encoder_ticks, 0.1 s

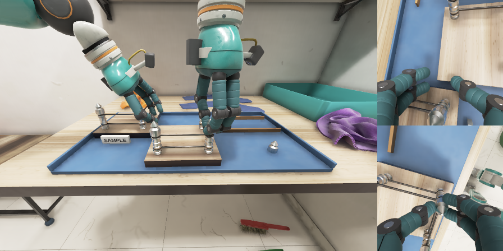R joints 101 46 -73 113 -91 88 68, 407 -44 94, -3 1 -100, -93 -36 2, 8, tips 0 -14 145, 12 12 146, -12 12 146. L joints 86 65 -69 113 -103 54 -110, 514 87 70, 25 -43 -87, -97 -7 -25, 29, tips 0 24 145, 12 -22 147, -12 -22 147. Torso joints 422. Base. Head -1 28. Camera 193 -1 203, 89 -1 -46, -1 -100 0
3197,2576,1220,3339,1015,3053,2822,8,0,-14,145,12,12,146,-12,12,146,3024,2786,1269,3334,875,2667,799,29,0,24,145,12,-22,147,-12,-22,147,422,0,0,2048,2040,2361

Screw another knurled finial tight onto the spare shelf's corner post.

3188,2586,1225,3353,1006,3041,3149,0,0,-1,140,12,4,143,-12,2,142,3024,2786,1269,3335,875,2667,800,29,0,23,146,12,-22,147,-12,-23,147,422,0,0,2048,2040,2360
